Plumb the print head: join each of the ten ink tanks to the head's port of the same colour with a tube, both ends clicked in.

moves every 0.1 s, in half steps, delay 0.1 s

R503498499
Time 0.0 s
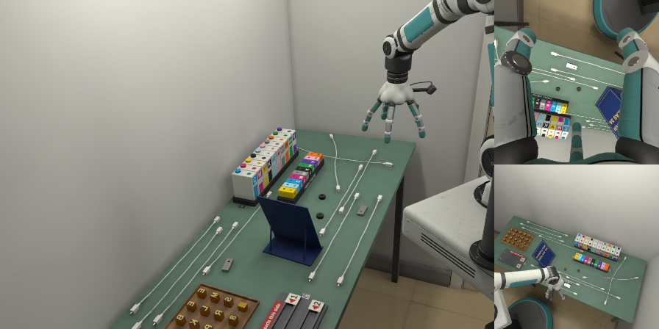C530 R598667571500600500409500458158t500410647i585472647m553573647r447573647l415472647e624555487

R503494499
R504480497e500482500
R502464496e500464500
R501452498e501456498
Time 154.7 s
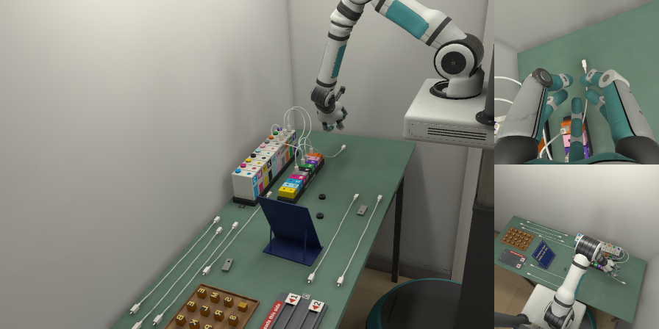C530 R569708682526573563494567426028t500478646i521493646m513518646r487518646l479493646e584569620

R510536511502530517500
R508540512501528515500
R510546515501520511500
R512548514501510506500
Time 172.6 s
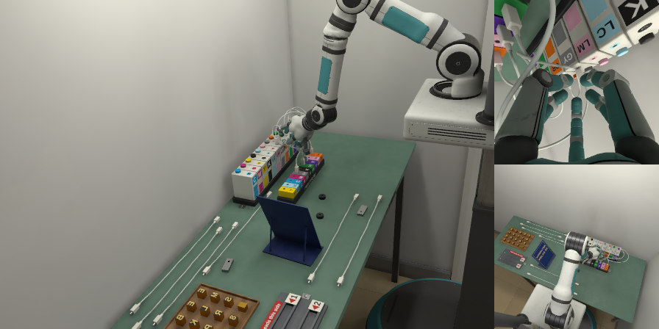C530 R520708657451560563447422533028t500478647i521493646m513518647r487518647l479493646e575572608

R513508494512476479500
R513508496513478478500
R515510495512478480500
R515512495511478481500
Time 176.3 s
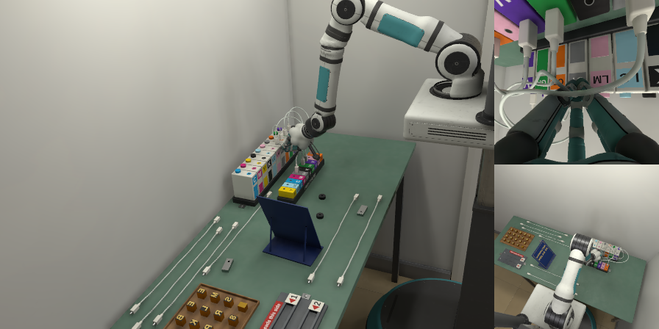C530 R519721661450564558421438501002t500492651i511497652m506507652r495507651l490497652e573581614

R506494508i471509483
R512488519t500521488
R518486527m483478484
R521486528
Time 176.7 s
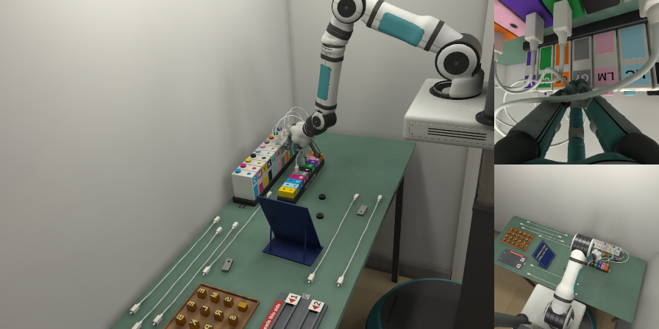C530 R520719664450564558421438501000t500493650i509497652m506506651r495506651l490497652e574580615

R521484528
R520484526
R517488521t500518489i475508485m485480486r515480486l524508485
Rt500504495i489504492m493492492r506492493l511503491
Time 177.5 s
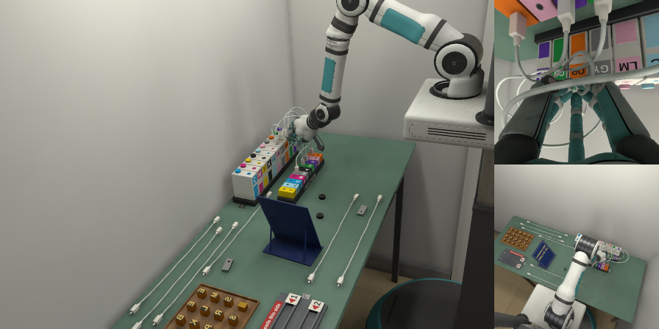C530 R525716670450564558421438501015t500483647i515495647m509512647r491512647l485495647e578577620

Rt500497500m503504500r497504500
Rm500501501r500500501
R506492495t500501500m499499501
R515482486
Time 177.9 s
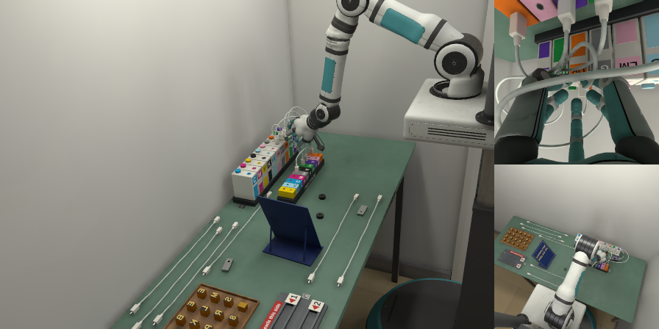C530 R525716670450564558421438501030t500477647i521493647m514519646r486519646l479493646e578577620

R519470466
R514462444
R507468447
R503484474
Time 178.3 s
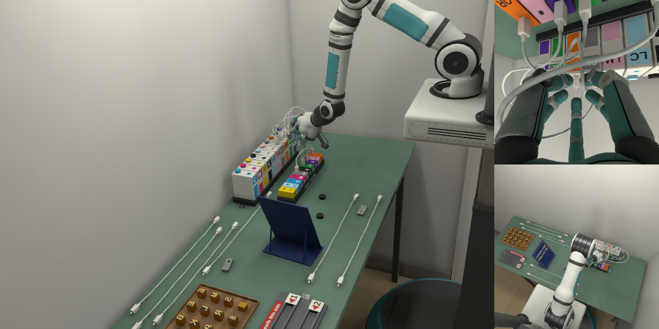C530 R527710663450564558421438501028t500478647i521493647m513518646r487518647l479493646e580571615

hold
hold
hold
hold
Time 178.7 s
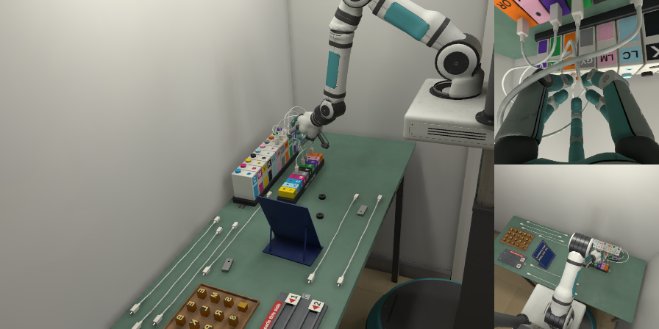C530 R527708659450564558421438501028t500478647i521493647m513518646r487518647l479493646e580569612

R504484487t500503500i497501499m499498500r502498500l503501500
R504472478498500501500t500502499i496501498m499498499r502497499l503501499
R496478484494508510500t500506497i490503495m495493496r506493496l509503496
R489492496490518516500t500501500i499501500m499499500r501499500l501500500
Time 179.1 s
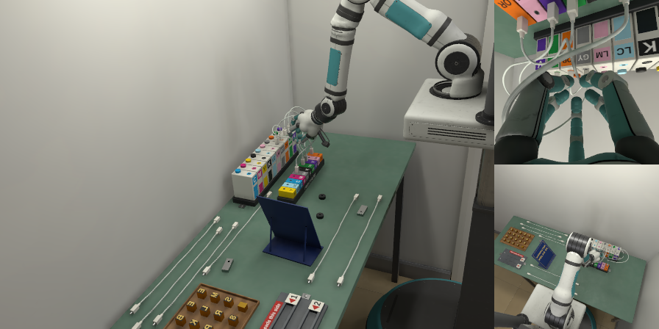C530 R528705656450565558422437503024t500480646i519494646m512517646r488516646l482494646e581566610

R483498502488522520500t500501500i498501500m499499500r502498499l502501499
R484498504488524521500t500505498i494502497m496495497r504494497l507502497
R487500504488524521500t500499501i502499502m501501502r499502502l498499502
R488500504488522521500t500501500i498500500m499499500r501499500l501500500
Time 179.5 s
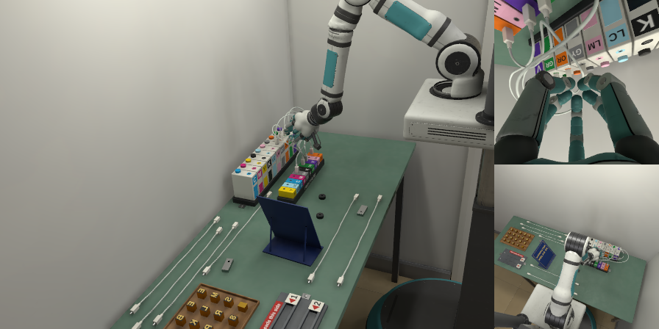C530 R524705657451562561435427521013t500485644i513496644m509512644r492511644l487496644e579567608

R490500503488522521500t500496502i505498503m502503503r497504503l494498503
R488500504488522521500t500498501
R487502504488522521500
R487504506488522521500
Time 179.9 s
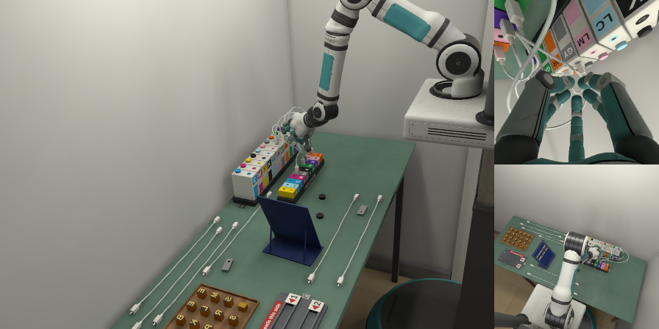C530 R521705657451560563450421536019t500482646i516495646m510514646r490514646l483494646e577569607

R483506511490516516500r499501500
R482508513494510510500
R489506510
hold
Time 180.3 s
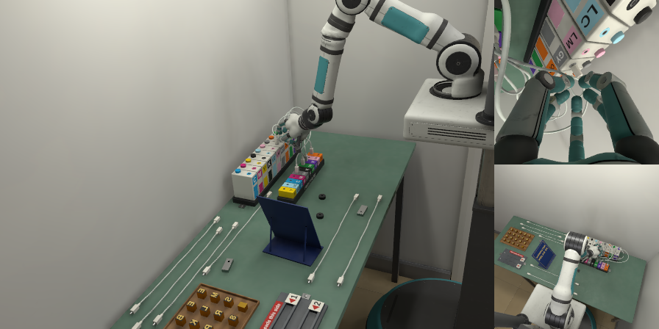C530 R516707660452559566466419547021t500481646i518494647m511515647r489515647l482494647e575573607

hold
hold
R495506512
R487514522
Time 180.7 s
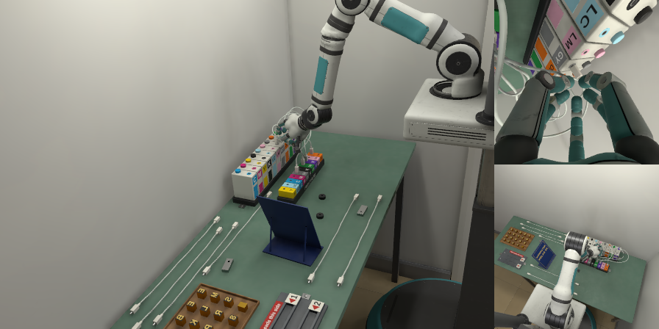C530 R516707660452558566466419547021t500481646i518494647m511515647r489515647l482494647e574573607

R484520526
R484518526501500502500
R486518525
R487516522
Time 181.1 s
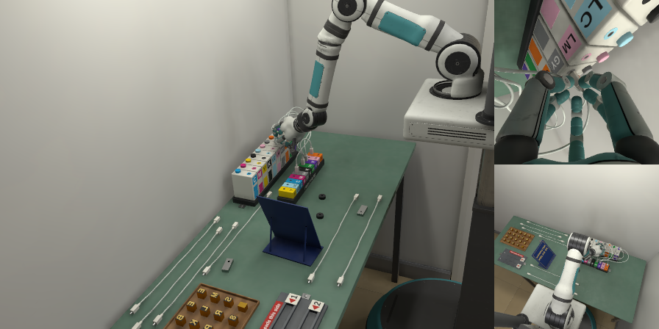C530 R512712666452558566466419547022t500481647i518494647m511515647r489515647l482494647e573578610

R492510515
hold
Rm500501500
Rt500499501i499501500r501499500l502501500
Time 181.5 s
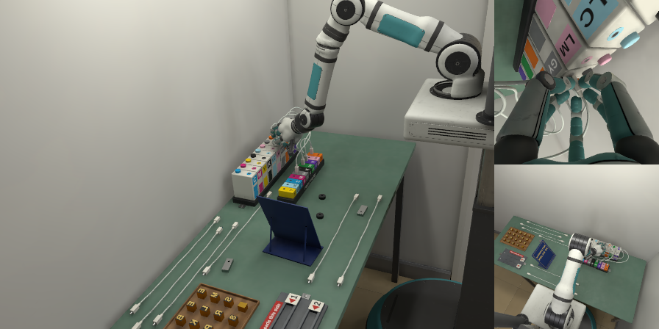C530 R510714668452558566466419547020t500483645i518494647m511515647r488515646l482494647e572581612

Rt500502501i495502500r503497500l505502500
Rt500502501
Rt500503501i495502500r504496500l505502500
Rt500504501i495502500r504495500l505502500
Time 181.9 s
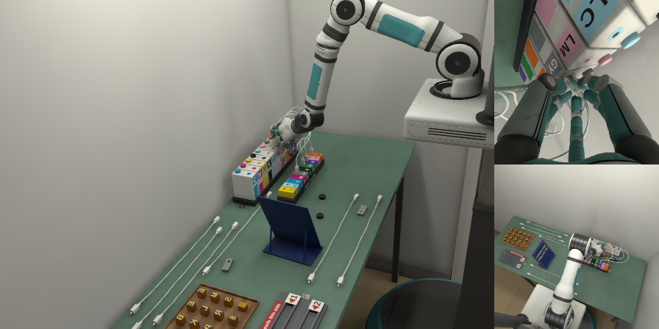C530 R510714668452558566466419547019t500485646i514496647m511516647r489515648l486496647e572581612

Rt500504500i499500500r502498499l505502500
Rt500500499l506502500
Rt500505497i492502496m496495497r507490495l507502496
Rt500510495i484505491m491488493r512483490l514504491
R499498503t500516491i477507485m487482487r516478484l521506484
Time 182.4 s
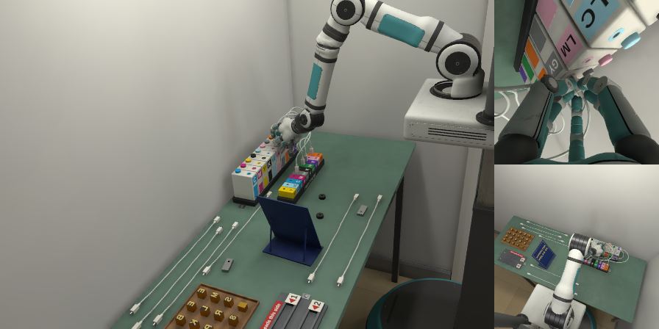C530 R511714668452558566466419547019t500486647i514496648m512516647r489516649l489497648e572581612

Ri476507484m487483487r516478483l522506484
Ri478506486m489489491r515479484l520506486
Ri477507485m489488490r516478483l521506485
hold
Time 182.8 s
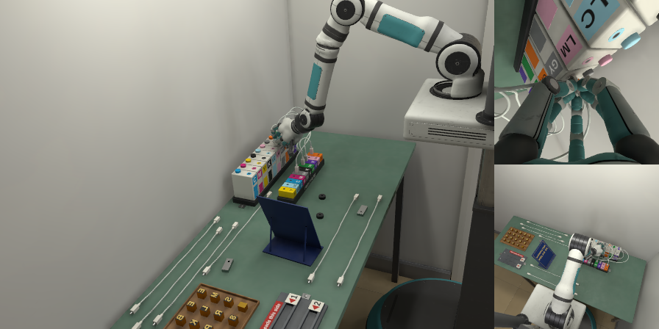C530 R510714668452558566466419547011t500489646i512497647m509509644r490513648l490498647e572581612

Rt500514492
R501500502t500516490i475508482m487486488r517476481l524507483
R504510500506500504500t500517489i474508481m486485487r518476480l525507481
R507522496511500508500i473508480m486484486r518476479l526507480
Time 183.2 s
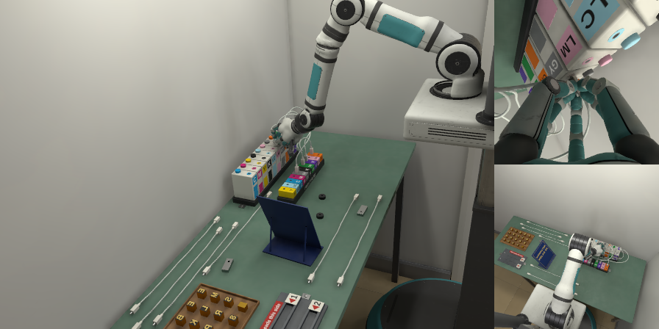C530 R510714668452558566466419547010t500490646i511497647m509509644r490512648l490498647e572581612

R509528496508500507500t500517489i472508479m485482485r519475478
R510528497506500504500t500517489i471507478m485481483r519473477l527506479
R511528499t500516488i471507477m484479481r520472475l528505478
R509530500499500498500t500517487i470507476r520471474l529505477
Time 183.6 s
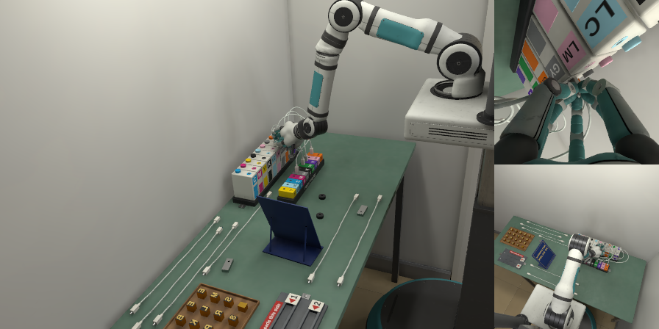C530 R511715667449550570471414541009t500493644i510499646m509511645r491513648l491500646e569587612

R509528500i469507475m483477479r521470473l530504476
hold
hold
hold
R503516505488500490500
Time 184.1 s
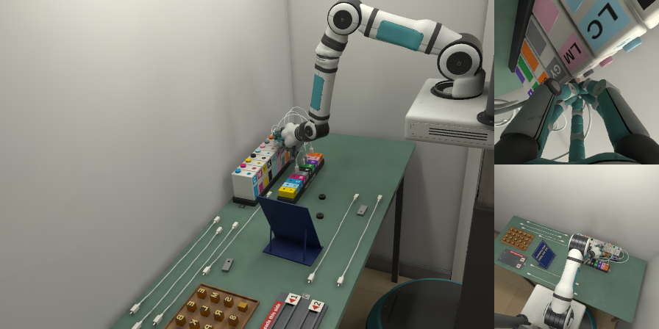C530 R511716667448547571473412539009t500494643i510500646m509513645r492514648l491502645e568588612

R497504508482500487500
R495496512486500489500
R493490513t500516489i470507476m483477480r520471474l529505477
R493492513t500510493i478505484m487484487r515479482l521503485
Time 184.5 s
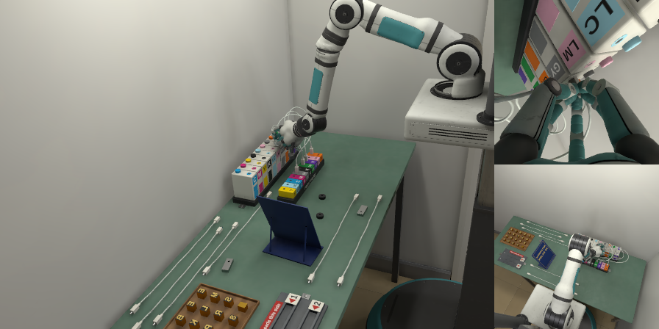C530 R511715667451555567468416545007t500494643i510499646m509511644r492512647l491501645e571584612

R494494510t500498499i494500494m495496496r506493493l505498495
Rt500489503i506497500m501504502r498503499l493494501
Rt500488503i508497501m502506503r498506500l491495502
Rt500488503i508497501m502508503r498507500l490496502
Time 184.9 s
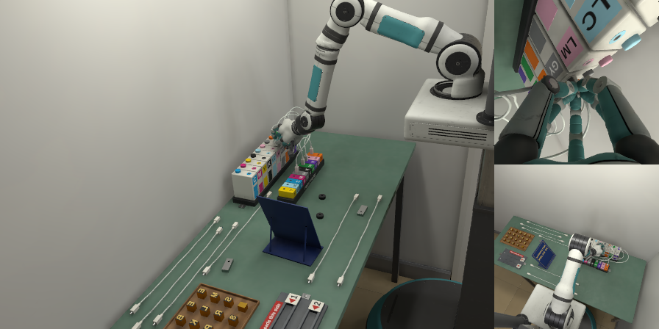C530 R510714668451557567467418546009t500490644i512496645m509509644r490510646l490497645e571583612

Rt500491503i504499501m502508503r499507501
Rt500493502m501506501r500506501l498499500
R503496501t500497501i499501500m499499500r500501500l501500500
R510490493t500504498i493502497m495493496r504494497l507503497
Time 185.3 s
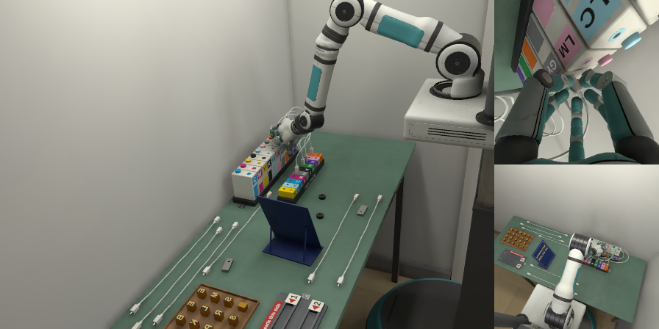C530 R510714668451557567467418546025t500479646i519494647m512517647r488517646l481494647e571583612

R519482479t500506498i492502496m495491496r504492497l508503497
R529468463t500504499i496501498m497495498r503495498l504502498
R534462456t500498501i504499501m502502501r498502501l497499501
R524474472t500495502i508498503m505507503r496506503l492497503
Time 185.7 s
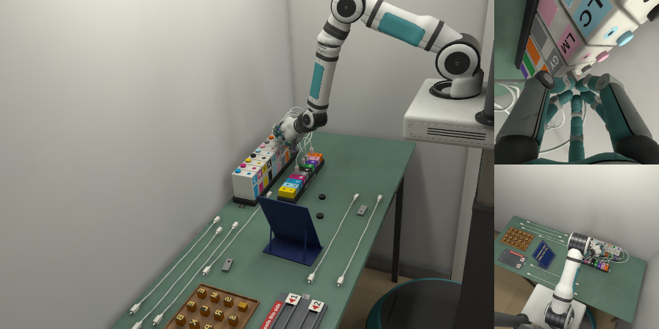C530 R513710664451556567467417546013t500483645i512496644m508511644r492511644l487496644e573578610

R510490493i508498502m505507502r496506502l493497502
hold
Rt500499500
hold
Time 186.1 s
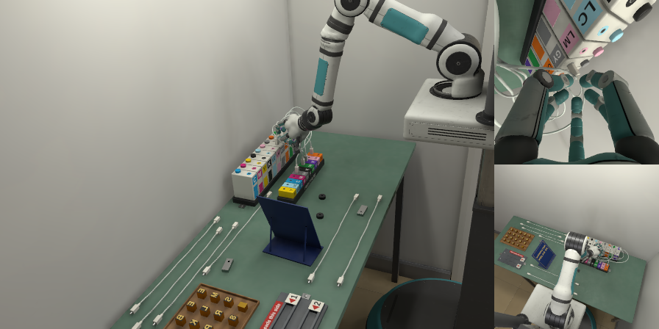C530 R516707660451556567467417546025t500479647i520494646m512517646r488517646l480494646e574574607

hold
hold
R504500500
hold
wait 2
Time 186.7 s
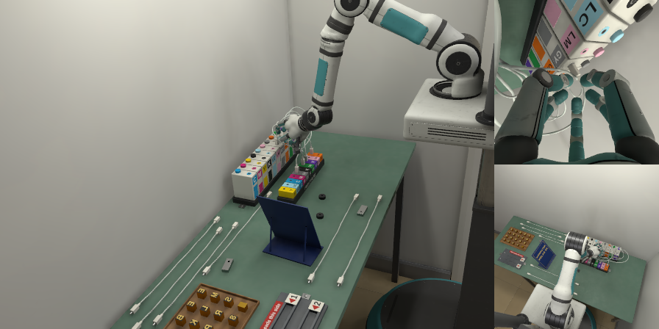C530 R516707660451556567467417546028t500478647i521493646m513518647r487518646l479493646e574574607

R512476487497498499500
R521452471496496497500
R529444459492488493500
R534452452485478488500
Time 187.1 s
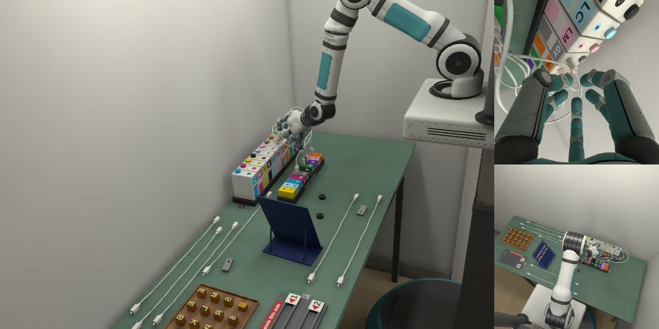C530 R519701655450559564464419546028t500478647i521493646m513518647r487518646l479493646e577568605

R537462453483474484500
R538470452485474483500
R536478451485474483500
R534486452486476480500
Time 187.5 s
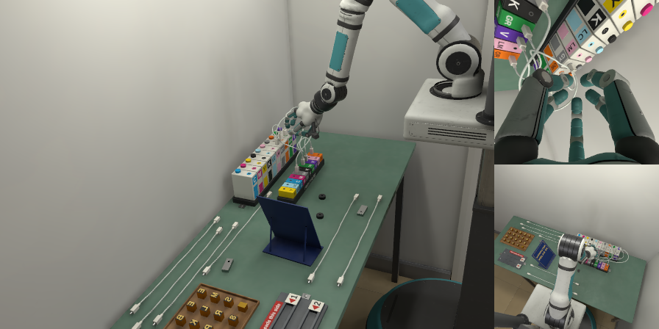C530 R526693644447571547446430547028t500478647i521493646m513518647r487518646l479493646e589554602

R532490453487474479500
R530492453488474481500
R531494455490474480500
R531496455492474479500
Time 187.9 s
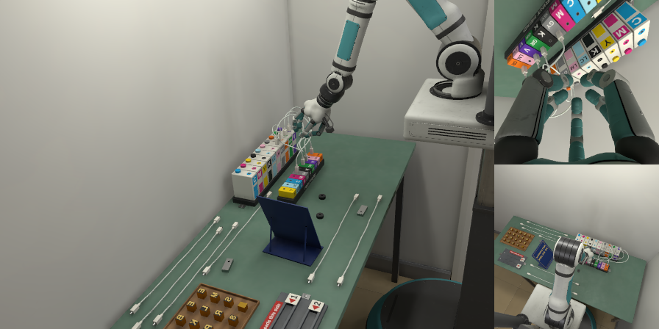C530 R533692632452582530428443540028t500478647i521493646m513518647r487518646l479493646e598546599

R532496453490478476500
R532496448487480475500
R537498444487482473500
R538500443486484471500
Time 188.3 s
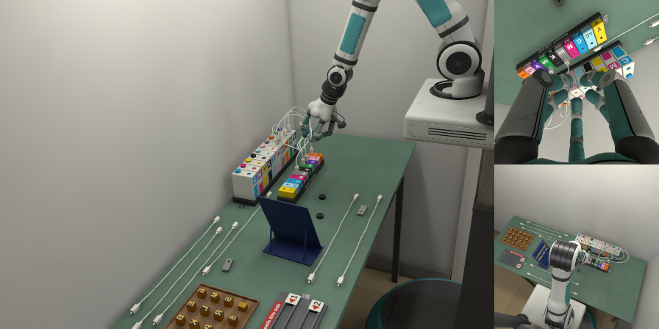C530 R540692621464592515413461530028t500478647i521493646m513518647r487518646l479493646e603542595

R533502445488484472500
R529506452491482473500
R524510459495478476500
R520512465497476477500
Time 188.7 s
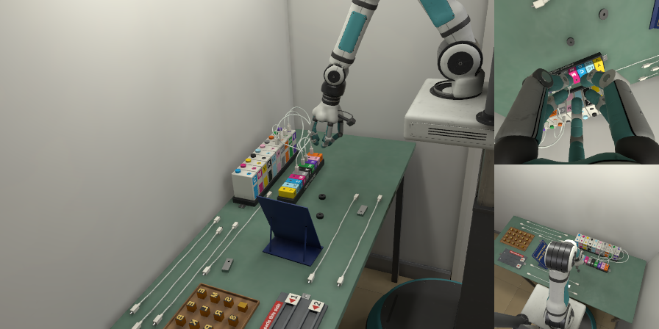C530 R548693609483598505404482520028t500478647i521493646m513518647r487518646l479493646e604541592

R521514470499476476500
R519516475500474478500
R517518476501474479500
R515518477504474480500
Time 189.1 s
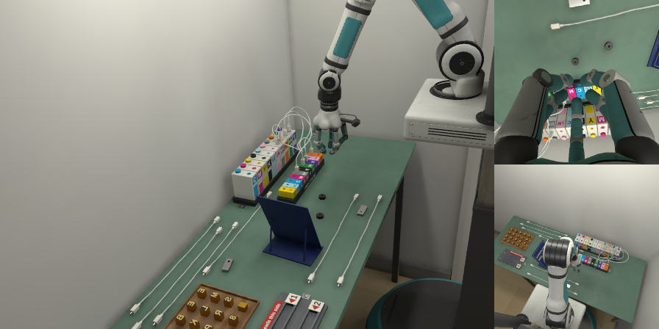C530 R552697602500600503400500501028t500478647i521493646m513518647r487518646l479493646e599544590

R516520479504476478500
R514522479503476479500
R512524480504474480500
R511526481505474479500
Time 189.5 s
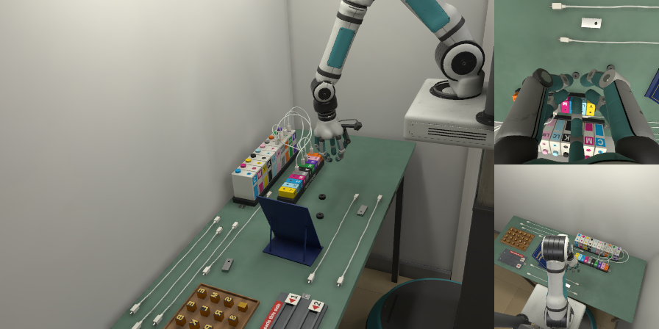C530 R555702597515599507403516482028t500478647i521493646m513518647r487518646l479493646e592548587

R512528483507476479500
R512528483507476479500
R512528485508476480500
R511530486508476480500
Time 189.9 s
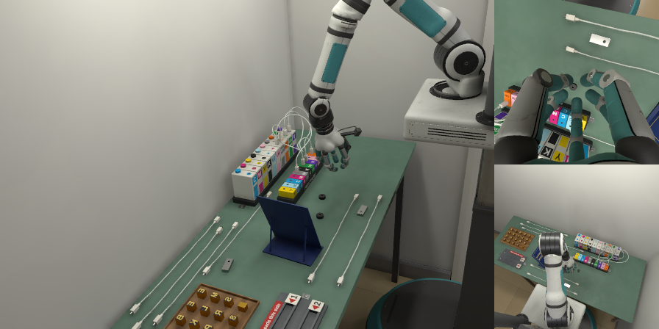C530 R557708594529594517412533465028t500478647i521493646m513518647r487518646l479493646e583555582

R511532486508476480500
R511532486510476479500
R512532487510476479500
R512534487511476481500
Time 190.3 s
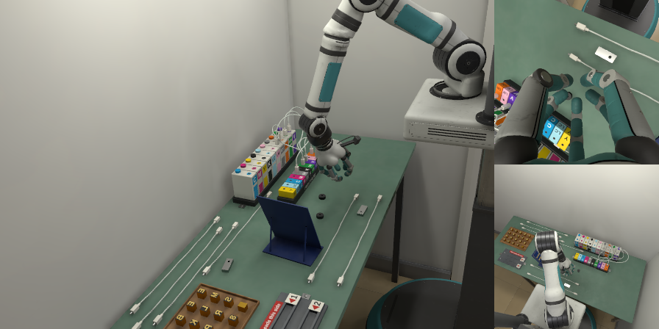C530 R560715591539587530427549453028t500478647i521493646m513518647r487518646l479493646e574565575

R513538489511476481500
R514540493512476483500
R515546499508484489500
R517548503504492494500
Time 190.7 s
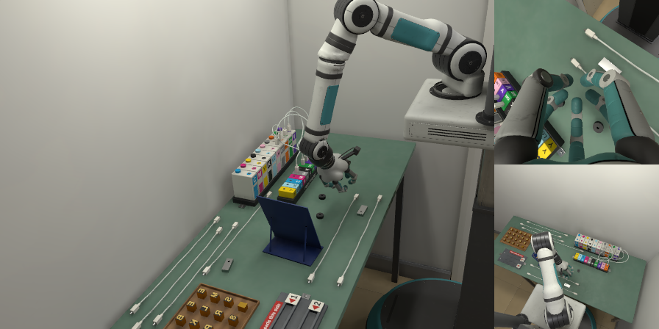C530 R562724589544578544444563446028t500478647i521493646m513518647r487518646l479493646e567577567

R511530504
R505508502
hold
R503498501
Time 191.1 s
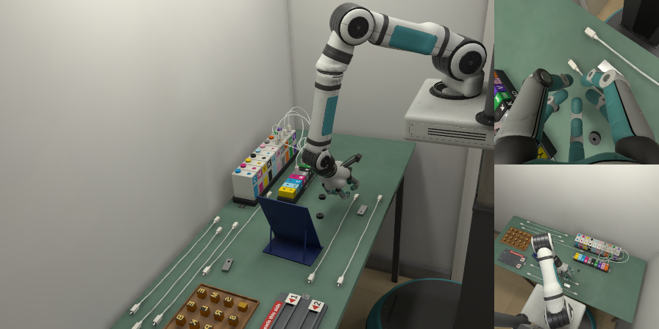C530 R564730590545577546446564445028t500478647i521493646m513518647r487518646l479493646e564584566

hold
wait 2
R501498502
hold
hold
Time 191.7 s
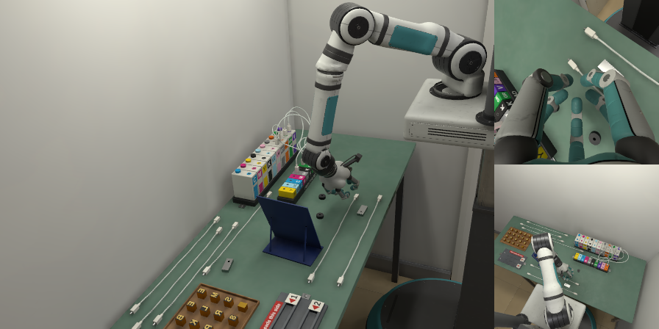C530 R563730590545577546446564445028t500478647i521493646m513518647r487518646l479493646e564584566

hold
R517516516
R532536533500498500500
R538542539500496500500
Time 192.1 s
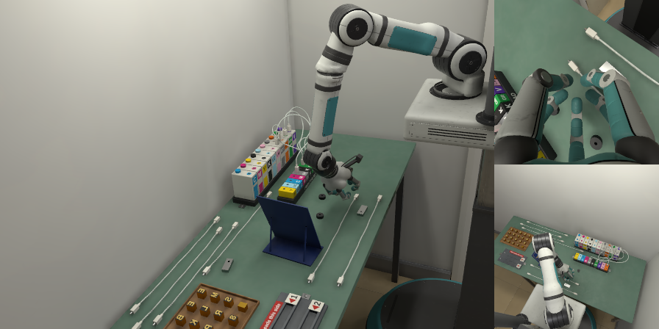C530 R566732592545577546446564445028t500478647i521493646m513518647r487518646l479493646e564585567

R535540538501494502500
R536540536
R535540534498496501500
R523540524
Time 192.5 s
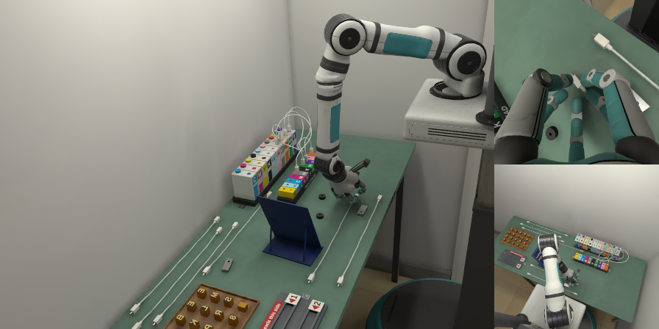C530 R573742600543577547448564443028t500478647i521493646m513518647r487518646l479493646e560592571

R511538513
R504532503
R504530503r498504503
R506526504m502509505r498509505
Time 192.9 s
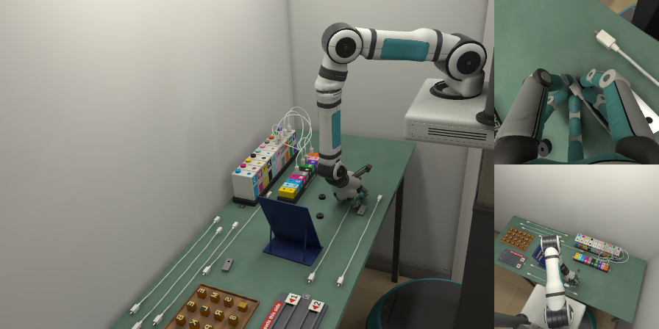C530 R574748602542577547448563442018t500478647i521493646m512508642r489508642l479493646e558598574

R508522507502500499500t500502500i499500500m501513505r499511506l501501500
Rt500505500i496501500m501513506r501509506l504502500
Rt500505500r502508505
Rt500500499i495502500r499512505l505502500
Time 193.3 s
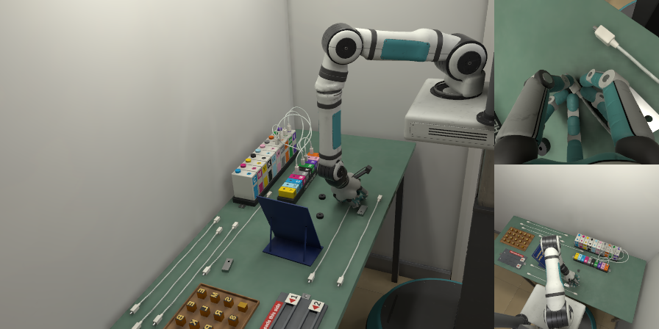C530 R574749602541578546448562442014t500480647i520493647m513504641r490504641l481494647e558599574

Rt500499499i495502500l505502500
Ri494502499l506502499
Ri493503499l507502499
Ri493504499l507503499
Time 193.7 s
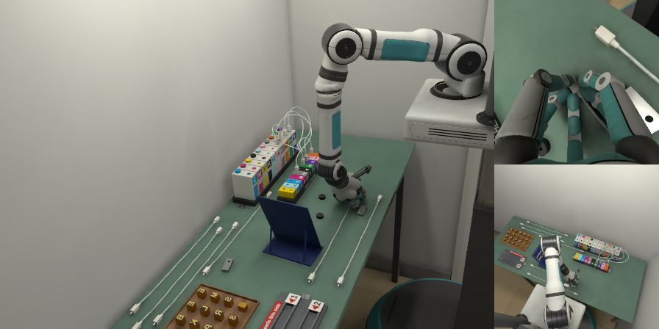C530 R574749602541578546448562442014t500479647i518493648m513504641r490504641l484494648e558599574

Ri493504498l508504498
Ri492505498l508504498
Ri496504498l509505498
Rm500512505r499511505l508505499
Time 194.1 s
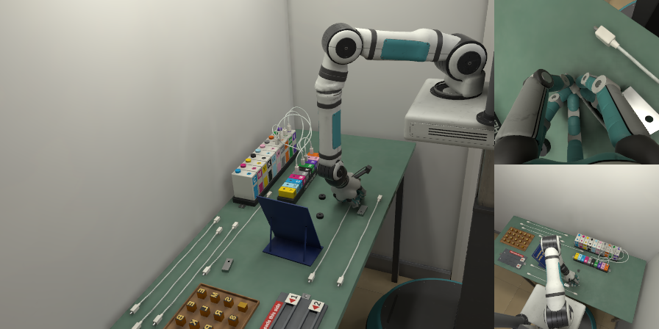C530 R574749602541578546448562442014t500479646i514493649m513505641r490505641l487493649e558599574

Rt500505498i489506493m495506502r503505502l511507493
Rt500511495i481508488m491501498r507499498l517509487
Rt500513493i476510484m488496495r509495495l522511482
Rm489497495
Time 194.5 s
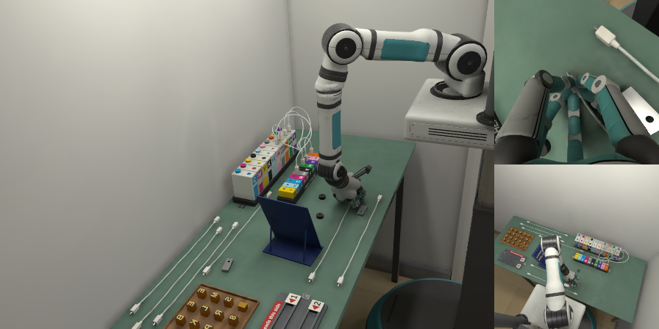C530 R574749602541578546448562442011t500482645i513493648m512504641r491504641l489493649e558599574

R510518506i478510485
R510506506l521511484
R510490506
R507468505
R504446503
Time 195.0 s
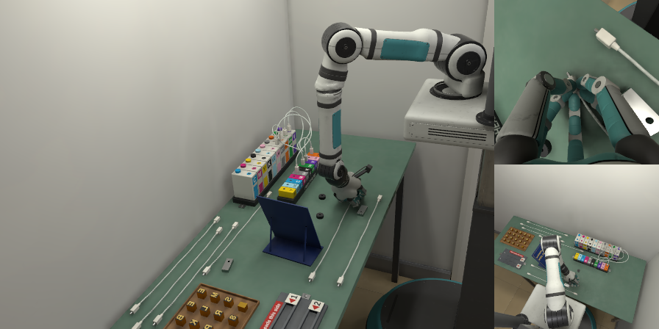C530 R575748603542578547448563442008t500488642i513495648m510507642r492507642l489495648e559598574

R504436500
R504440500
R502464499
hold
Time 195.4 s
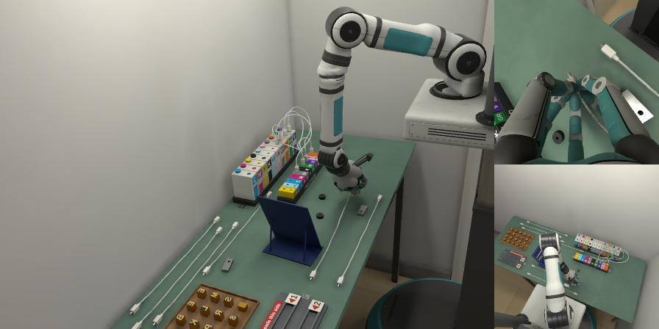C530 R575737603542577547448563443007t500490641i513496648m510507642r492507642l489496648e562586574

hold
hold
hold
R524484512500504500500
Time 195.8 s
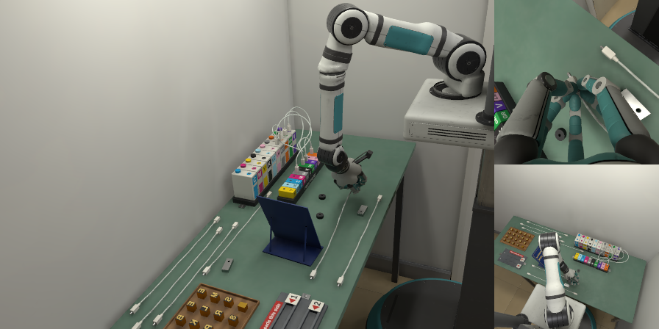C530 R575735603542577547448564443006t500490641i513496648m510508642r492507642l489496648e563585574

R547472526498508501500
R559474533493518504500
R564480535489528505500
R562486534489534505500
